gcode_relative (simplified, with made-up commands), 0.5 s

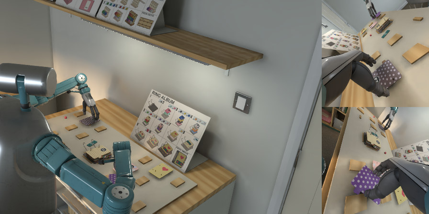R 388 -248 61, 1 -9 -100, 60 80 -6, 58, tips 15 11 125, 21 82 125, 4 85 125. L 603 312 52, 1 -1 -100, -5 100 -1, 88, tips 15 4 124, 21 -99 125, 4 -98 125. Base. Camera -363 -1175 1005, 65 62 -44, 71 -70 8

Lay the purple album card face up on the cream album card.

T1 G91 G1 X20.5 Y97.3 Z26.1 A1.5 B0.6 C13.6 S43.0
T1 M100 (thumb) -0.3 5.9 -1.2
T1 M100 (index) -0.7 -4.2 -0.5
T1 M100 (middle) 0.2 -2.3 -0.2
